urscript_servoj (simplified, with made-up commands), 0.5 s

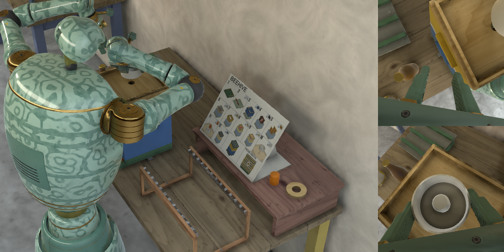R joints 90 5 -74 117 92 -123 116, 441 87 372, 55 29 -79, 47 -88 0, 79. L joints 103 66 -78 116 132 -100 21, 471 257 382, 17 -30 -94, -87 -50 0, 37. Torso joints 271. Base. Camera -912 -1278 1664, 60 48 -64, 62 -78 0
right: servoj([1.5761, 0.0888, -1.2963, 2.0406, 1.6061, -2.1496, 2.0212])
right: rq_move(71)
left: servoj([1.8011, 1.1559, -1.3565, 2.0219, 2.3032, -1.7469, 0.3744])
left: rq_move(169)
set_torso([0.271])
set_base([0.000, 0.000, 0.0000])

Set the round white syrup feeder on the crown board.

right: servoj([1.5381, 0.0883, -1.3162, 2.0434, 1.5437, -2.1270, 2.0011])
right: rq_move(85)
left: servoj([1.8006, 1.1557, -1.3563, 2.0213, 2.3029, -1.7460, 0.3735])
set_base([0.000, 0.000, 0.0003])
